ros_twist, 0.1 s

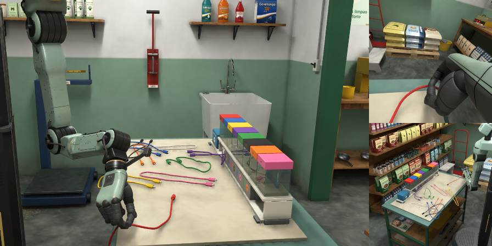R 245 -521 59, 28 -27 -92, -66 -75 2, 0, tips 23 49 127, 25 62 130, 8 54 76, -14 52 68. Base. Camera 31 -1440 595, 37 90 -24, 93 -37 2

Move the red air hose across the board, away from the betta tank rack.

twist: {linear: {x: -0.108, y: -0.084, z: -0.141}, angular: {x: -0.07, y: -0.15, z: -0.20}}
gripper: {position: 0.000}
thumb: {thumb_x: 0.000, thumb_y: 0.000, thumb_z: 0.000}
index: {index_x: 0.000, index_y: 0.000, index_z: 0.000}
middle: {middle_x: 0.000, middle_y: 0.000, middle_z: 0.000}
ring: {ring_x: 0.000, ring_y: 0.000, ring_z: 0.000}
cmd_vel: {linear: {x: 0.000, y: 0.000}, angular: {z: 0.00}}
